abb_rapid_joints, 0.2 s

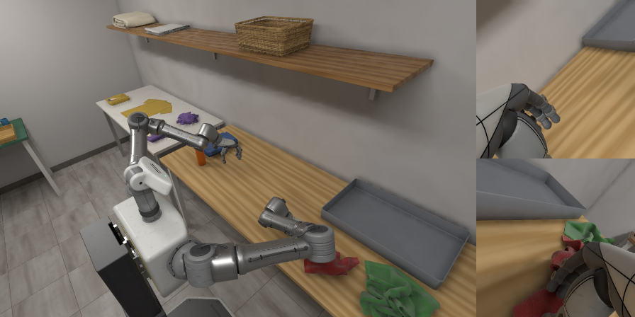R joints 78 49 -99 117 56 -101 153, 605 -229 48, 2 -7 -100, 43 -90 7, 29, tips 15 28 134, 25 73 135, 6 73 135, -12 74 131. L joints 105 86 -104 129 70 -48 61, 607 274 278, 0 0 -100, -97 25 0, 69, tips 12 -8 134, 25 -93 135, 7 -93 135, -12 -94 131. Torso joints 695. Base. Camera -68 -705 1131, 48 65 -58, 76 -64 -9
T_ROB_R: MoveAbsJ [78.0,48.7,-98.7,116.5,56.2,-101.3,153.4], vmax, fine, tool0;
T_ROB_R: g_MoveTo 28.7;
T_ROB_R: Set_thumb [14.9,28.3,134.3];
T_ROB_R: Set_index [25.2,73.1,135.4];
T_ROB_R: Set_middle [6.2,73.4,135.2];
T_ROB_R: Set_ring [-11.5,73.6,131.3];
T_ROB_L: MoveAbsJ [105.2,85.5,-104.2,129.0,69.5,-48.1,61.1], vmax, fine, tool0;
T_ROB_L: g_MoveTo 68.9;
T_ROB_L: Set_thumb [11.6,-8.2,134.1];
T_ROB_L: Set_index [24.8,-93.3,135.2];
T_ROB_L: Set_middle [6.6,-93.4,135.2];
T_ROB_L: Set_ring [-11.7,-93.8,131.1];
Set_torso [694.5];
Set_base [0.0,0.0,0.0];

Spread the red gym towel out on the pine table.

T_ROB_R: MoveAbsJ [80.0,51.2,-100.6,120.1,52.6,-97.5,148.1], vmax, fine, tool0;
T_ROB_R: g_MoveTo 32.0;
T_ROB_R: Set_thumb [14.4,25.7,134.3];
T_ROB_R: Set_index [25.1,75.8,135.4];
T_ROB_R: Set_middle [6.3,76.1,135.2];
T_ROB_R: Set_ring [-11.5,76.3,131.3];
T_ROB_L: MoveAbsJ [106.2,85.7,-103.9,128.7,71.1,-48.6,60.2], vmax, fine, tool0;
T_ROB_L: g_MoveTo 69.4;
T_ROB_L: Set_thumb [11.7,-7.9,134.1];
T_ROB_L: Set_index [24.8,-93.5,135.2];
T_ROB_L: Set_middle [6.6,-93.6,135.2];
T_ROB_L: Set_ring [-11.7,-93.2,131.2];
Set_torso [686.6];
